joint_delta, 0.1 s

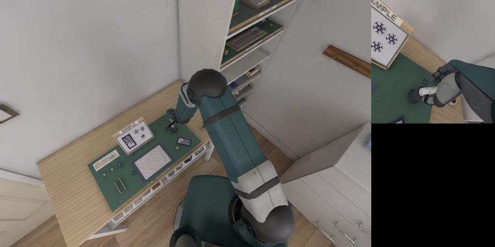R joints -42 59 104 -19 0, 468 394 130, 0 0 -100, 74 67 0, 38, tips 15 19 124, 21 72 125, 4 71 125. Torso joints 836. Base. Camera 5 190 971, 49 13 -86, 25 -97 0

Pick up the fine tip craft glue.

R500500500500500504t500499500i500503500m500504501 B500500500
